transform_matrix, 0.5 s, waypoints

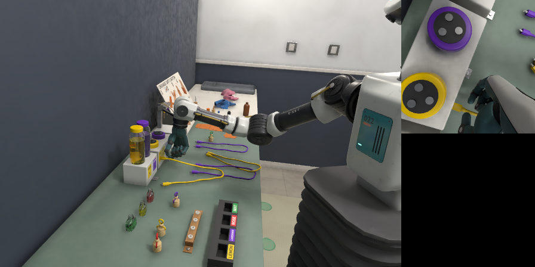R 503 -530 43, 47 52 -71, -41 -59 -70, 8, tips 17 30 107, 18 63 108, 7 43 74, -10 40 66, -21 39 60. Base. Camera 632 513 573, -22 -90 -37, -97 22 5
matrix: 0.785 -0.407 0.467 0.503 -0.616 -0.591 0.521 -0.530 0.064 -0.697 -0.715 0.043; gripper: 0.008; thumb: 0.017 0.030 0.107; index: 0.018 0.063 0.108; middle: 0.007 0.043 0.074; ring: -0.010 0.040 0.066; little: -0.021 0.039 0.060
base: 0.000 0.000 0.000

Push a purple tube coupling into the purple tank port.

matrix: 0.705 -0.365 0.608 0.486 -0.628 -0.719 0.297 -0.527 0.329 -0.591 -0.736 0.070; gripper: 0.010; thumb: 0.017 0.028 0.107; index: 0.017 0.064 0.108; middle: 0.007 0.044 0.075; ring: -0.010 0.040 0.067; little: -0.021 0.039 0.059
